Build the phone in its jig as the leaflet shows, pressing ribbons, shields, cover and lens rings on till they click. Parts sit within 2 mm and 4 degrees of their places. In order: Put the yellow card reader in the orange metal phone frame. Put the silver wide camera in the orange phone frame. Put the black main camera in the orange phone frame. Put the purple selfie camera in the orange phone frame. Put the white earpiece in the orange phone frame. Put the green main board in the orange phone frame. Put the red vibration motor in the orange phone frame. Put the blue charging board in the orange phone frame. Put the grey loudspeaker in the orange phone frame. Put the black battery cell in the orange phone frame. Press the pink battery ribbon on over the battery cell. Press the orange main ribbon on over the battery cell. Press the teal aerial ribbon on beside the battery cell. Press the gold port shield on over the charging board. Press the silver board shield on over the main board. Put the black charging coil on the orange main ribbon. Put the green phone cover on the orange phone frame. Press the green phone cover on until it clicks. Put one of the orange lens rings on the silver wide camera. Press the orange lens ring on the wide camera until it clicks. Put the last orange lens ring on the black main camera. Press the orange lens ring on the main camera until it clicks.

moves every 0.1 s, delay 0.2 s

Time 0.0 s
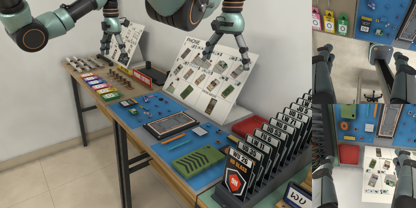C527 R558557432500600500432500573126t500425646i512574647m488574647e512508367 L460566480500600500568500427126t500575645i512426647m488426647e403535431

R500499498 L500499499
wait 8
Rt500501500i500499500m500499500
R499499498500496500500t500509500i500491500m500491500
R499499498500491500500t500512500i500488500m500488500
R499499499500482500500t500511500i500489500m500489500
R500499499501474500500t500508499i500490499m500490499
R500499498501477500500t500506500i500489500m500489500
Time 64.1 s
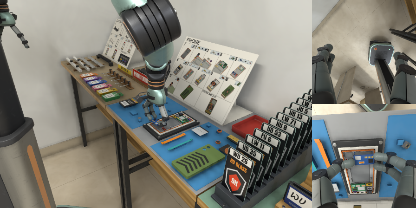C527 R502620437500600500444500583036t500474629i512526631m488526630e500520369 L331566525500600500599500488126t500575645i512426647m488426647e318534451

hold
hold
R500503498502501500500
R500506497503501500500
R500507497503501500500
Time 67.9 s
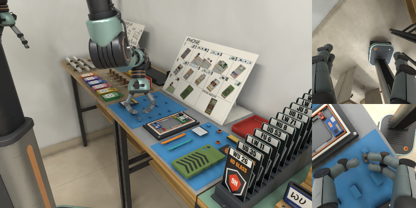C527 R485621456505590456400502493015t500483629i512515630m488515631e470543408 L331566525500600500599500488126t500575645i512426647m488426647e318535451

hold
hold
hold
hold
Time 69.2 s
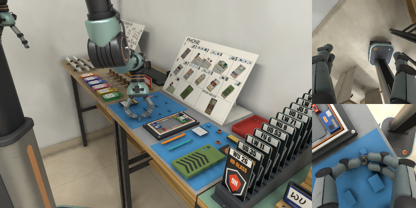C527 R485625455505590456401500490013t500485630i512515630m488515631e470543408 L331566525500600500599500488126t500575645i512426647m488426647e318535451

Rt500505500i500495500m500495500
hold
Ri500495500m500495500
Rt500500499i500499499m500499499
Rt500502497i500498498m500498498
hold
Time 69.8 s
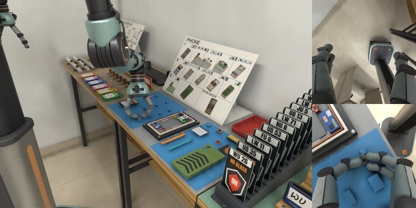C527 R485625455505590456401500490008t500487631i512512631m488512631e470543408 L331566525500600500599500488126t500575645i512426647m488426647e318535451

R500499499t500503498i500498499m500498499
R500497500
R502493499501498501500
R505487496503496502500
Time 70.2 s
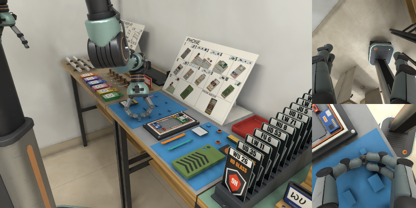C527 R485625455505590456401500490008t500487629i512512631m488512631e470543408 L331566525500600500599500488126t500575645i512426647m488426647e318535451

R514485485508492504500
R525487471514486507500
R532491458518481508500
R535494453520479508500
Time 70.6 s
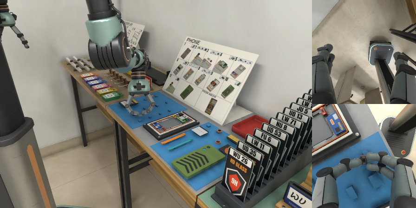C527 R488621452505593463402498482008t500487629i512512631m488512631e477540395 L330566525500600500599500488126t500575645i512426647m488426647e318535451

R531497458519481506500
R525499467515484505500
R518500476511488503500
R512500484508492501500
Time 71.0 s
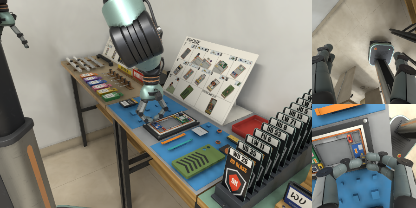C527 R502619435502599490411497454008t500487629i512512631m488512631e499521370 L331566524500600500599500488126t500575645i512426647m488426647e318534451

R507501489505495501500
R503501493503497500500
R501501497
hold
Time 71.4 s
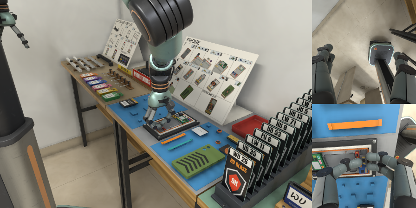C527 R506619430500600500417500444008t500487629i512512631m488512631e505513366 L331566525500600500599500488126t500575645i512426647m488426647e318534451

hold
hold
R500503499500500501500
R501506499
R501506499501500501500
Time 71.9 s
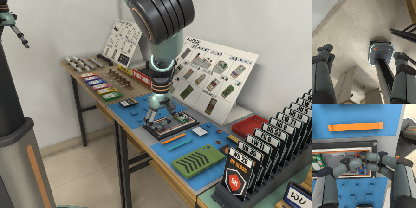C527 R506620429500600500417500444008t500487629i512512631m488512631e505514366 L331566525500600500599500488126t500575645i512426647m488426647e318534451

R501505499
R500503499
R499502499
R499501499500499500500
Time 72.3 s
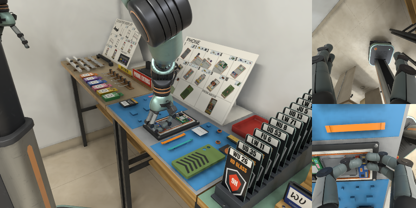C527 R507623429499600501417500444008t500487629i512512631m488512631e504515366 L331566525500600500599500488126t500575645i512426647m488426647e318535451

hold
hold
Rt500502500
Rt500501500i500499500m500499500
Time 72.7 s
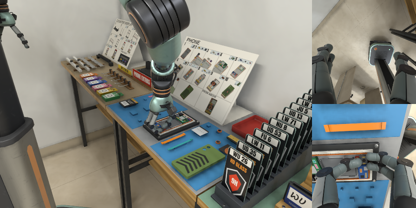C527 R507623429499600501418500443008t500487629i512512631m488512631e504516366 L331566525500600500599500488126t500575645i512426647m488426647e318534451

Rt500499500i500501500m500501500
Rt500498500i500502500m500502500
hold
hold
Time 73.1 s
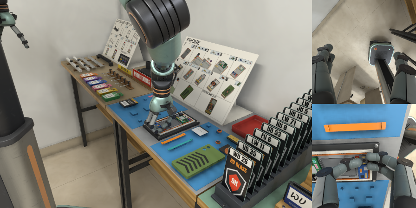C527 R507623429499600501418500443009t500487629i512512631m488512631e504516366 L331566525500600500599500488126t500575645i512426647m488426647e318535451

hold
R500498499
R499495500500501500500
R495492506500506500500
R490490515500512500500
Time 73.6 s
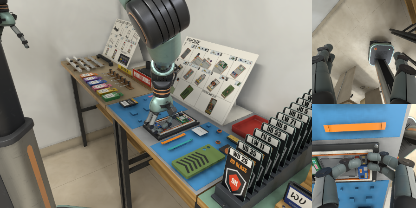C527 R507623429499600501418500443012t500485629i512514631m488514631e504515366 L331566525500600500599500488126t500575645i512426647m488426647e318535451

R482491526500521500500
R476493535499528500500
R470495543499534500500
R469496546499536500500
